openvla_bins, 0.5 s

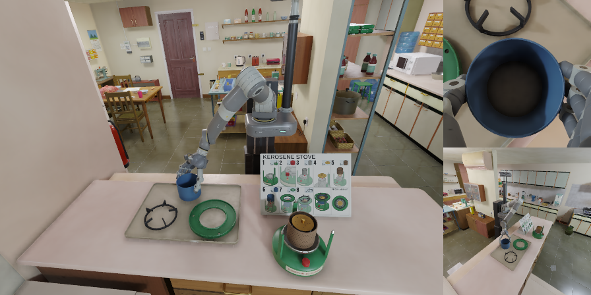R -182 193 1198, -41 90 12, -61 -37 70, 129, tips 0 -78 176, 30 66 178, 0 73 178, -30 67 178. Base. Camera 1761, -7 -86 -51

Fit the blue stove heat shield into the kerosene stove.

128 128 128 128 128 128 180 128 144 129 128 121 128 128 119 129 128 121 128 128 128 128
